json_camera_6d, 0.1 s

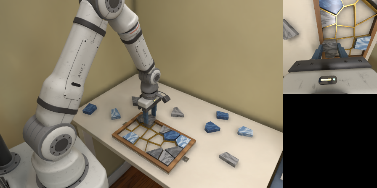R 39 107 1023, 3 82 57, -61 47 -64, 48. Camera 729, -3 -82 -57
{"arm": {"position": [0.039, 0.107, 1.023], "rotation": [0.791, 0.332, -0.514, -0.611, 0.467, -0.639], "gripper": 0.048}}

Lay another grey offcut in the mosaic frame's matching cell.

{"arm": {"position": [0.039, 0.109, 1.024], "rotation": [0.790, 0.332, -0.515, -0.612, 0.466, -0.639], "gripper": 0.039}}
